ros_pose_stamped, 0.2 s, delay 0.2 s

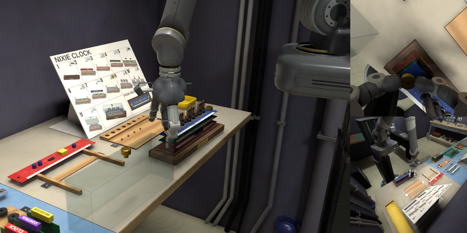R 450 104 88, 0 0 -100, 52 -86 0, 20, tips 0 -24 157, 30 115 165, 0 19 159, -30 118 163. Base. Camera 135 1078 541, 27 -89 -36, -95 -30 3
pose: {position: {x: 0.4503, y: 0.1041, z: 0.0883}, orientation: {x: -0.963, y: -0.268, z: 0.002, w: 0.001}}
gripper: {position: 0.0198}
thumb: {thumb_x: 0.0000, thumb_y: -0.0240, thumb_z: 0.1574}
index: {index_x: 0.0303, index_y: 0.1152, index_z: 0.1651}
middle: {middle_x: 0.0000, middle_y: 0.0191, middle_z: 0.1591}
ring: {ring_x: -0.0303, ring_y: 0.1177, ring_z: 0.1631}
base: {forward: 0.0000, left: 0.0000, turn_left: 0.000}

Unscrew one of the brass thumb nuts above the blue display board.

pose: {position: {x: 0.4511, y: 0.1048, z: 0.0885}, orientation: {x: -0.765, y: -0.644, z: 0.002, w: 0.000}}
gripper: {position: 0.0039}
thumb: {thumb_x: 0.0000, thumb_y: -0.0194, thumb_z: 0.1556}
index: {index_x: 0.0303, index_y: 0.1067, index_z: 0.1711}
middle: {middle_x: 0.0000, middle_y: 0.0122, middle_z: 0.1571}
ring: {ring_x: -0.0303, ring_y: 0.1091, ring_z: 0.1694}
base: {forward: -0.0001, left: 0.0000, turn_left: 0.000}
